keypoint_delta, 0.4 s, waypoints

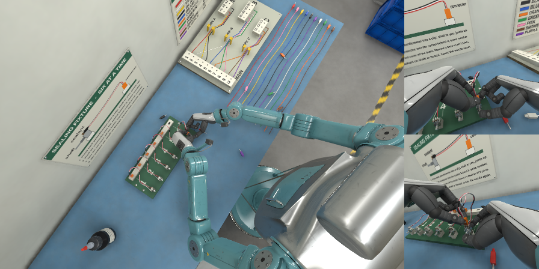R -53 1094 224, -51 50 -71, -82 -1 58, 8, tips 15 31 123, 15 63 125, 7 45 62. L -67 1058 219, 21 87 45, 88 3 -47, 0, tips 15 -37 124, 16 -54 125, 7 -45 64. Base. Camera 1139, 0 98 20, 100 0 0

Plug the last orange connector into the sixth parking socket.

R502504498494500505507500495t501513496i502486496m500500500 L500506501505500497497500501t501487495i502513495m500501500 B500500500
